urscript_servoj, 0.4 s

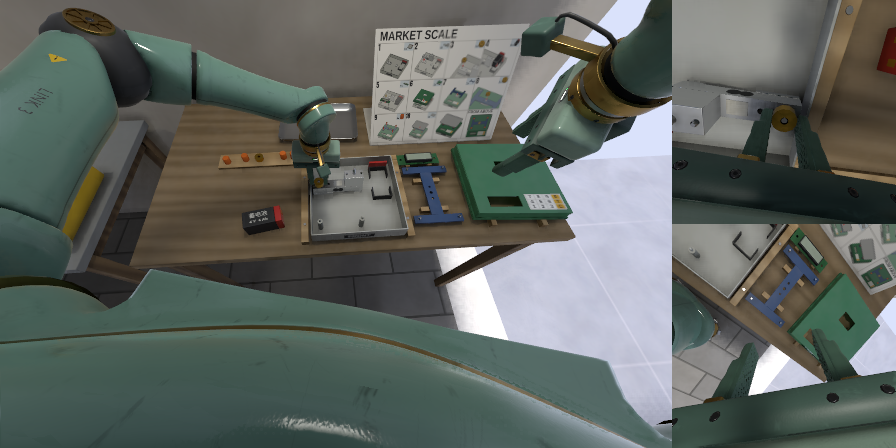R joints 100 54 -78 130 -137 116 -34, 426 -209 310, 34 0 -94, 88 -34 32, 62. L joints 96 23 -119 86 -109 72 -125, 496 131 64, 0 1 -100, -20 98 1, 27. Torso joints 351. Base. Camera 123 12 566, 44 8 -90, 19 -98 0
servoj([1.7520, 0.9512, -1.3674, 2.2748, -2.3850, 2.0301, -0.5968]) # right
rq_move(112) # right
servoj([1.6673, 0.4016, -2.0744, 1.5062, -1.9014, 1.2636, -2.1836]) # left
rq_move(193) # left
set_torso([0.351])
set_base([0.000, 0.000, 0.0000])

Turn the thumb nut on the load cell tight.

servoj([1.6810, 0.3945, -2.0958, 1.5059, -1.8744, 1.2457, -2.4441]) # left
rq_move(163) # left
set_base([0.000, 0.000, 0.0003])
